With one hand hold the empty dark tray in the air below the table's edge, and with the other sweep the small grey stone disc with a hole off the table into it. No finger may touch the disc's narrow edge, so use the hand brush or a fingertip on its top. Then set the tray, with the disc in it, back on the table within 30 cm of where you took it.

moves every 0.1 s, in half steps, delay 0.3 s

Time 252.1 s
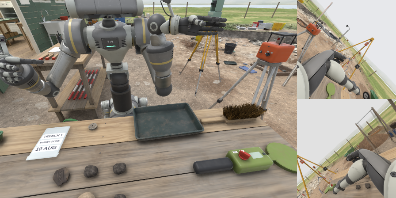C535 R412532348600505504505489401080t513490603i518589604m503590605r489590602l476588586e357596417 L555506373553498415415500447081t513510603i518411604m503411605r489410602l476412586e523586406

hold
R502502499502500499500 L501500497501502497500
R504502500506498499500 L501498490503502493500
R507504500513496499500 L501496483505504490500
R512508500520494497500 L501494471508508483500
R517512501527492495500 L502492461511512477500
R519512500532490495500 L503490456516514472500
R519514500535490495500 L502492454516516469500e544502527
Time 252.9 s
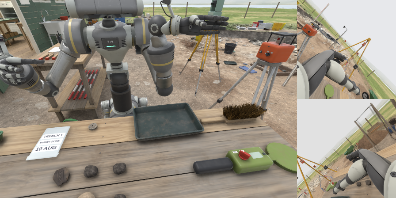C535 R414533348600504507507496400080t513490603i518589604m503590605r489590602l476588586e357596416 L555506370550498414414507450081t513510603i518411604m503411605r489410602l476412586e525587407

R520514502535492495500 L500496451514516470500e547500530
R520514502534492498500 L500500451516518472500
R518512503534492498500 L499502452516518472500
R517514504534494498500 L497506453516518472500
R518514503534496498500 L496510451516520472500
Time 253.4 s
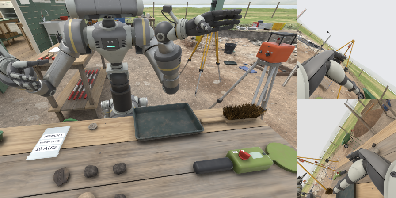C535 R419537349599496515516526405080t513490603i518589604m503590605r489590602l476588586e355594414 L555504357538499407414537465081t513510603i518411604m503411605r489410602l476412586e534588414

R518514503535496500500 L495514454516520472500
R517514504535496500500e499492491 L493516455515522474500e544486534
R515514505535498500500e501494490 L493518458515522474500e547482535
R515512505535498500500 L495522461515522474500
R515514505533498501500 L493526462515522474500
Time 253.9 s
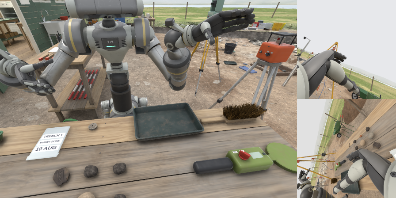C535 R424540350598489518521556420080t513490603i518589604m503590605r489590602l476588586e353590412 L554507343520506402423563488081t513510603i518411604m503411605r489410602l476412586e545586422

R515514505533500501500 L490524464515522474500
R516514507534502502500 L490526469515522474500
R514512508534502502500 L491526470513522476500
R513512506534502502500 L492528475512522474500
R515514505534502502500 L491528477512522474500
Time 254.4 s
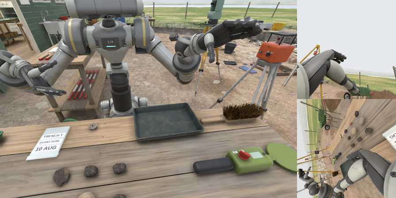C535 R428544351598484514521579442080t513490603i518589604m503590605r489590602l476588586e352588410 L551513332503517402441580513081t513510603i518411604m503411605r489410602l476412586e556581431

R515514505534504502500 L491528482511520472500
R513514506535504504500 L492528486510520470500
R513514506535504504500 L493528488510518470500
R515514505534506502500 L494526490508516471500
R515514505534508505500 L494526494507516470500
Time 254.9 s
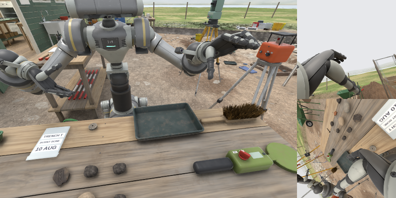C535 R432548353598483506518594471080t513490603i518589604m503590605r489590602l476588586e352585407 L548522326489530405467589532081t513510603i518411604m503411605r489410602l476412586e566572438

R515514505534508505500e507498489 L496524498506516468500
R515514505534508505500 L497522499503516467500
R517516504534508505500 L500524500503514467500
R515514502534508505500 L500524504503514467500
R517512504534508505500 L501522506503514467500
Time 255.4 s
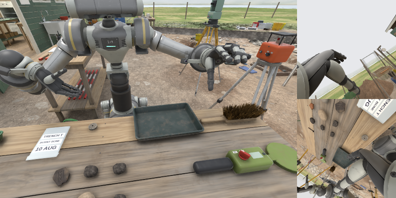C535 R436552354599487494513599502080t513490603i518589604m503590605r489590602l476588586e352583405 L547529325485540410500591541081t513510603i518411604m503411605r489410602l476412586e574559444

R519512505534510505500 L502520508505516469500
R518514503534510505500 L505522511505516469500
R518514503534510505500 L507522515505516469500
R518514503533512508500 L506524517507518470500
R518514503533512508500t500501500i500499500r500498500l500498501 L507524519508520471500
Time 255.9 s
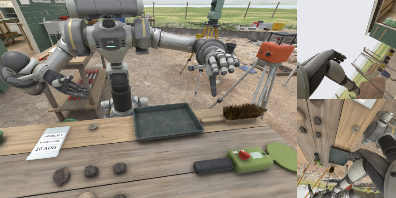C535 R441556355598496483509594533080t513490603i518589604m503590605r489590602l476588586e354582401 L547535326486548413533585541081t513510603i518411604m503411605r489410602l476412586e578544448

R518514503533510508500t500510503i500495502m500497501r500495500l500497502 L508522521511522472500
R521514504531510509500t500501500i500499500m500498500r500499500l500499500 L509522523512524474500
R521512504531512509500t500502501i500497501m500496500r500497500l500498501 L509522523513524476500
R521512504531514509500t500502500i500496500m500496500r500496500l500497502 L510524524514522477500
R521512504531514509500m500496500l500498501 L508524525514522477500
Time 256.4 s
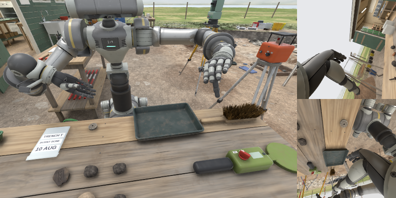C535 R446560355596511474508579560080t513494605i518586605m503588606r490586602l476586587e357581397 L549541331485558420563568538081t513510603i518411604m503411605r489410602l476412586e579532451

R522512505531514509500t500505500i500496500m500496500r500495500l500498501 L508526525514524477500
R524512504531512509500i500497500m500496500r500496500l500498501e525502487 L509526523514524477500
R523512503530514510500t500504500i500495500m500496500r500495500l500497501 L509528523512522478500t500499500i500501500r500503500l500502501
R524512504531514512500t500504500m500496500l500497501 L509530523511522477500t500490503i500505502m500503501r500505500l500504502
R524512504531514512500t500504500i500496500m500496500r500495500l500497501 L512532523510524475500t500499500i500501500m500502500r500501500l500501500
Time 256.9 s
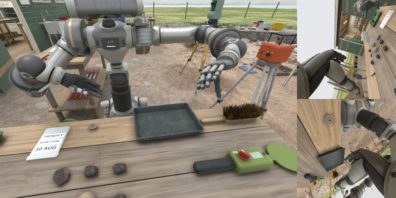C535 R452564356590528467511559580070t513498605i518581605m503582606r490581602l477581589e362580393 L551549339483571432583548529081t513510603i518411604m503411605r489410602l476412586e579528451

R524512504530516510500t500504500i500496500m500495500l500497501 L513534520510524475500t500498501i500503501m500504500r500502500l500501501
R525512506528516511500t500504500i500495500m500495500r500495500l500495501 L513536520510524475500t500498500i500504500m500504500r500504500
R525510506529516513500t500504500m500495500 L513534520510524475500i500505500m500504500r500505500
R525512506529516513500t500504500i500495500m500495500r500495500l500495501 L515534521510524475500t500495500i500504500m500504500r500505500l500502501
R525512506528518511500t500504500m500495500l500497500 L515534521509524476500i500503500m500504500r500504500l500503502
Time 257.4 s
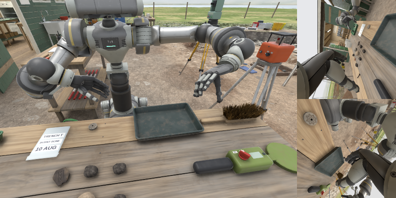C535 R458568357582547466518535592058t513504605i518574605m503575606r490574602l477576591e368579390 L555558345487581443596524513079t513506604i518415605m503414605r490414602l476414587e578527448

R528510507528518511500t500504500i500495500m500495500r500495500l500496500 L514532519509526476500t500497500i500504500m500504500r500505500
R528510507528518511500t500504500m500496500l500497500 L517532520509526476500t500496500i500504500m500504500l500503501
R525512506528518511500t500504500i500496500m500495500r500496500l500496500 L519532519507526477500t500496500i500504500m500505500r500505500l500505502
R525514506528518511500t500504500 L519532519508526479500t500496500i500504500m500505500l500505502
R528512507528520511500t500505499i500497499m500498499 L519530519510526478500t500496500i500505500m500505500r500505500l500505501
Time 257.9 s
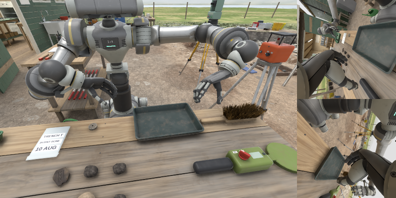C535 R465572359570565469531512594045t513510605i517567605m504568606r490568602l477569592e374579386 L559567352494588453599501490066t513500605i518422605m503420606r490422602l477419589e577526444

R528512507527522509500t501517497i500490499m500495499 L519528519510528478500t500496500m500505500
R525512506527522509500t500501500i500499500m500499500 L520526518509528480500t500496500i500505500m500505500r500504500l500504500
R525514506527522509500i500503501m500501501 L520526518509528480500t500496500i500503500m500504500r500503500
R526514505524522509500m500502500 L520526518509528480500t500498500i500501500m500501500
R526514505525522506500i500502500e521514504 L522524517512528481500t500488499i500506499m500504499
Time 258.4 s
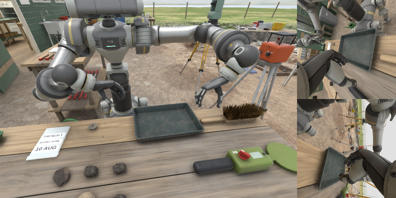C535 R472576361557579476548492587025t513522603i517559605m504562605r490565602l477566592e380579385 L565576357502592461592483464053t513494605i518429605m504428606r490428602l477427592e576525440

R524514504525524506500e519516505 L523522519513530483500t500499500i500501500m500501500
R523516503525524506500 L522520517511530484500t500495500i500503500m500502500
R524516501525524503500 L523518519514530484500t500504500i500497500m500499500e491492482
R523516503525524503500 L525516518514530484500i500498500
R523516503525524503500 L524512516514530484500
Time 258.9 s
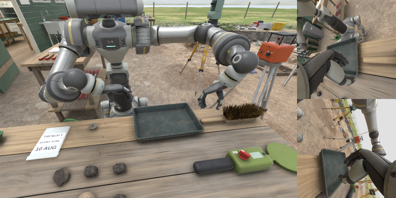C535 R478580363546588486567477571035t513516604i518563605m504563605r490565602l477566592e385582385 L571583363508595469574473438041t513487605i517434605m504432605r490431602l477430592e574525435

R522518501524524501500 L524512516515530486500
R519524500522522501500 L524510516516530488500
R514530501516518500500 L524510516519528489500
R510536501512512500500 L524508516519528489500
R504540500507508500500 L523504514519530489500
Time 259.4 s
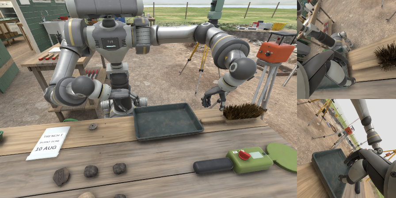C535 R484585364541591497581464546035t513516604i518563605m504563605r490565602l477566592e388585387 L578587368514597479549475416045t513490604i518432605m504432605r490431602l477430592e572524431

R503536501 L523502514522528489500
R500526500 L522500512523528491500
R502514499 L519508512521524492500
R500506500 L516518511516520492500
L514528508511516495500
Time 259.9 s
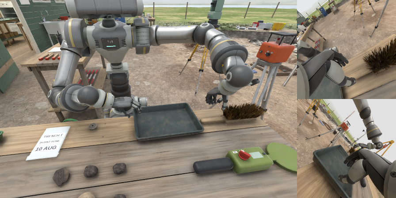C535 R486595364541591501585461536035t513516604i518563605m504563605r490565602l477566592e388590391 L584588372520598493522489403046t513490604i518432605m504432605r490431602l477430592e570524426

L508536505508510498500
L503534501
L500526500
L500514500
hold
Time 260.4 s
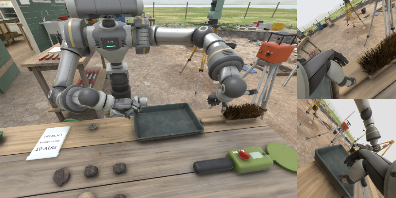C535 R486596364541591501585461536035t513516604i518563605m504563605r490565602l477566592e388591392 L588595375524597502507500400046t513490604i518432605m504432605r490431602l477430592e568526422

hold
R502502499
R504508500
R506518499
R508530498
R510540496
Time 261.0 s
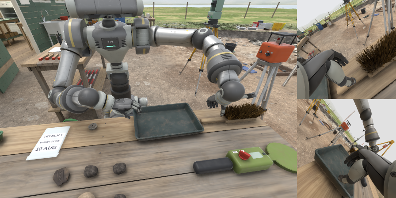C535 R486596364541591501585461536035t513516604i518563605m504563605r490565602l477566592e388591392 L588597375524597502507500400046t513490604i518432605m504432605r490431602l477430592e567528421

R511546498
R511548498
R507538500
R504526500
R504516500
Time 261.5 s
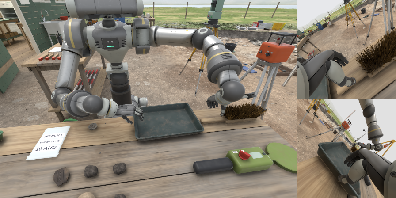C535 R489605363541591501585461536035t513516604i518563605m504563605r490565602l477566592e390594394 L588597375524597502507500400046t513490604i518432605m504432605r490431602l477430592e567528421

R504508500
R503506501t500499500
hold
R500506500503500501500
Rt501497500
